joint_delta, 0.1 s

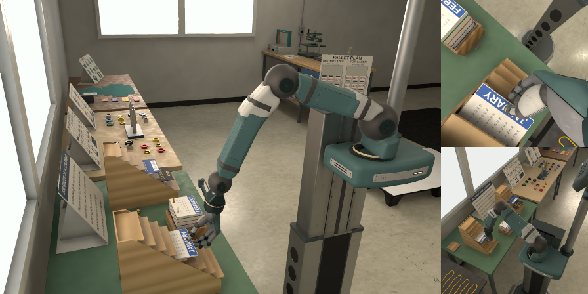R joints 101 62 96 10 172, -62 -558 992, -6 -75 -66, 2 66 -75, 14, tips 15 32 125, 21 61 126, 5 61 125. Torso joints 918. Base. Camera 920 -816 1750, -87 31 -38, 32 95 2

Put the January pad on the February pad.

R498511472516502500t500500500i500500499m500500500 B500500500
